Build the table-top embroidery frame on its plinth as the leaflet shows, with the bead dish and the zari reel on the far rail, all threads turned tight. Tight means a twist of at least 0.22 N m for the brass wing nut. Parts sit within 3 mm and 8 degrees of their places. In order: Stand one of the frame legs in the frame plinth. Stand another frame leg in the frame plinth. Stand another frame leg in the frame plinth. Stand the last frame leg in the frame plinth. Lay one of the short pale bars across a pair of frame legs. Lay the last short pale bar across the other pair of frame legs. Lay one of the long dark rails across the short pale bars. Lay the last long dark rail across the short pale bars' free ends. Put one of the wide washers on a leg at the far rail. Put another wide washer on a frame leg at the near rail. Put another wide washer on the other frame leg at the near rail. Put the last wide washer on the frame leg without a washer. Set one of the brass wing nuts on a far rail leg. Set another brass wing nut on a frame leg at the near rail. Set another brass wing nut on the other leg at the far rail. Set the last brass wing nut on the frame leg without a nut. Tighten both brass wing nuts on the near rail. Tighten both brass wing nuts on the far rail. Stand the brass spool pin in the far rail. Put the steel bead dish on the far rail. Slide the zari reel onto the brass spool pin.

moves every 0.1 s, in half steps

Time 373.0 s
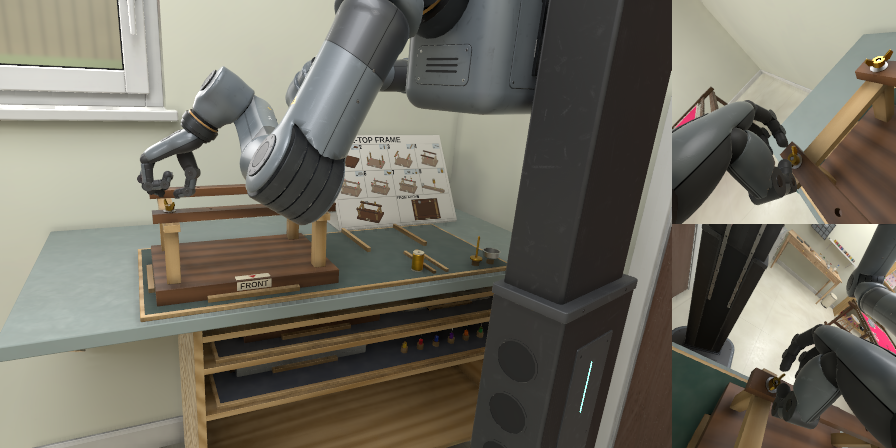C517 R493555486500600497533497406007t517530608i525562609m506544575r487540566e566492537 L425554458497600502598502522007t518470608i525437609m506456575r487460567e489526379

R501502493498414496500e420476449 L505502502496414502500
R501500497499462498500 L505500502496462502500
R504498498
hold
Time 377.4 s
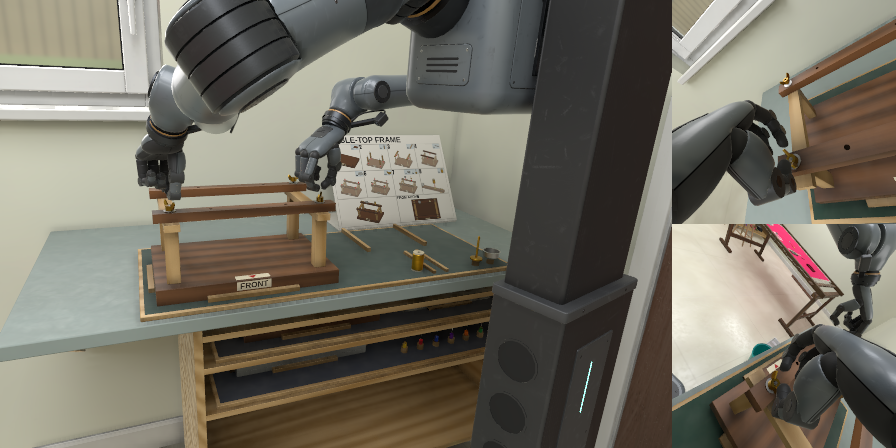C517 R493555487497600498439497421007t517530607i525562609m506544575r487540567e589495545 L424554459499600504571503429007t517470607i525437609m506456575r487460567e477494356

R497500497499404498500 L502500499499402503500
R498496494497394499500 L502498499499394503500
R499496492499382498500 L504498498498384501500e507596593
R501500493498378496500 L504500500498380501500
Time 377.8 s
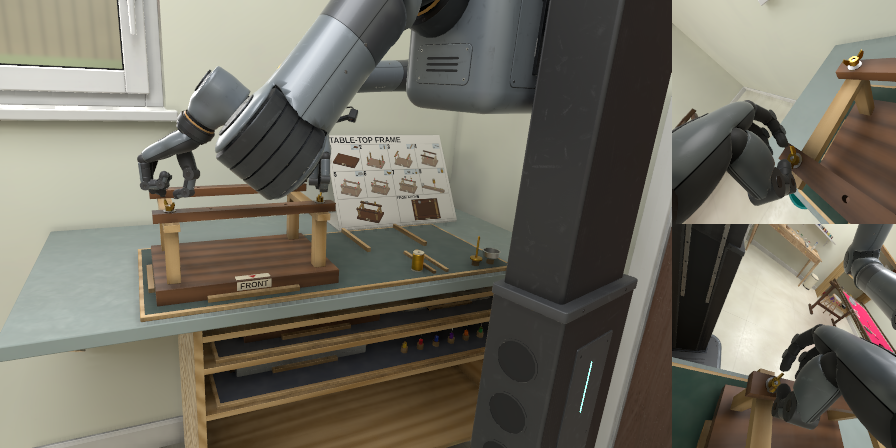C517 R493555486499600497514498401007t517530607i525562609m506544575r487540567e571491540 L425554458497600502600503502007t517470607i525437609m506456575r487460567e483516370

R501504493498382496500 L505504502498382501500
R501516493499418498500 L506518504498420501500
R502530495499468498500 L505530502e500516535
R502526499499532498500 L502526499496532500500
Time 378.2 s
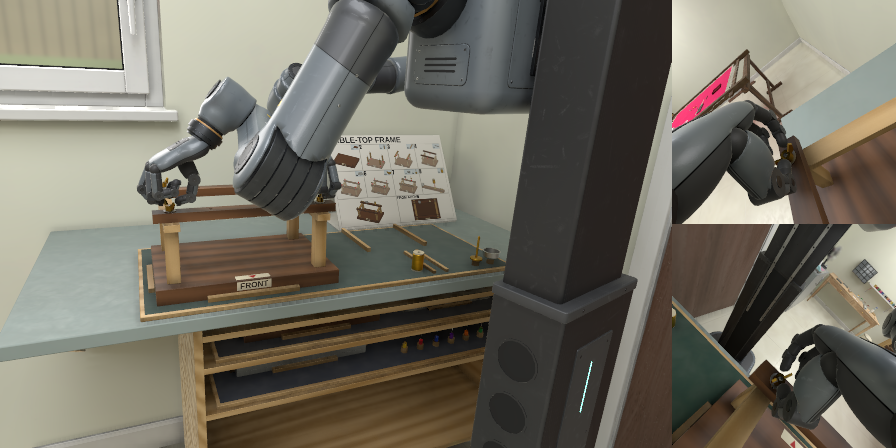C517 R493560485502600497555496416007t517530607i525562609m506544575r487540567e557491530 L425559458497600500589503545007t517470607i525437609m506456575r487460567e484527387

R501510502502586499500e569516545 L499510498498586501500
R500500506503614501500e598512563 L500500500500616500500
R502498504501620502500 L501498502502622499500
R502498504498614501500 L501498502502614499500
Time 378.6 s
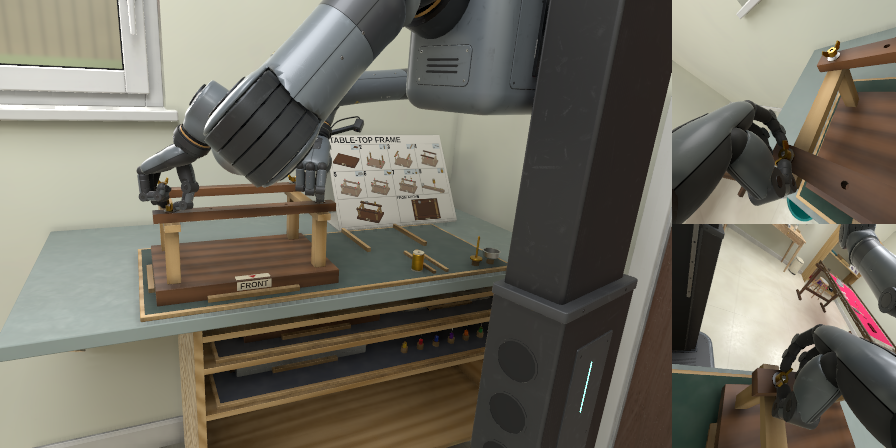C517 R493560486500600498477498403007t517529608i525563609m506544575r487540567e574494540 L424559458497600501594503466008t517470607i525437609m506456575r487460567e482512366

R502498504498604501500 L499498503502604499500
R500500504499596503500t501501500 L497500503502596499500t500499500e453382461
R500498500497584503500 L499500503502584499500
R502496499497574503500 L501498502502576499500i500502499
